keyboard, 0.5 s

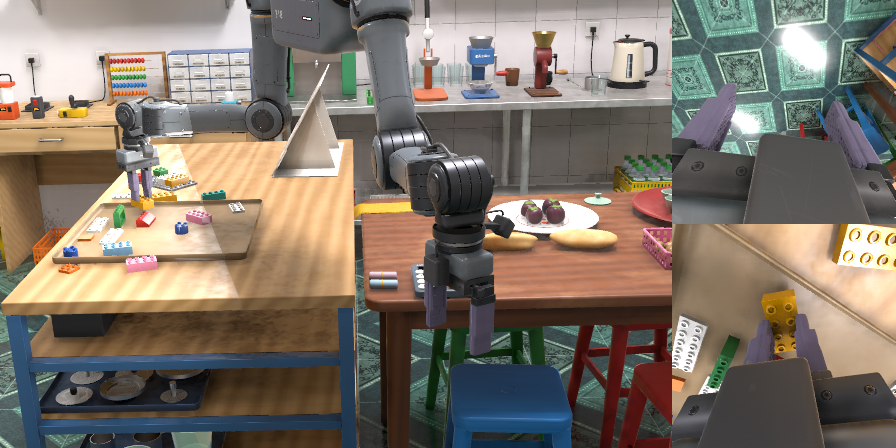R -517 626 2177, 0 100 1, 75 0 66, 25. L 151 527 1113, 0 100 0, -46 0 89, 94. Base. Camera 1527, -1 31 95, 100 3 0

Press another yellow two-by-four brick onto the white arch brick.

R> d9 r31 w103 q3 x24
